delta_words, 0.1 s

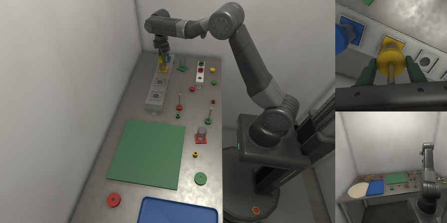R -43 663 924, 0 100 0, 33 0 -94, 53. Base. Camera 824, -2 78 62, 100 2 0

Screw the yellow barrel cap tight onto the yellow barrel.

R right 1 near 1 cw 26 close 5 B500500500
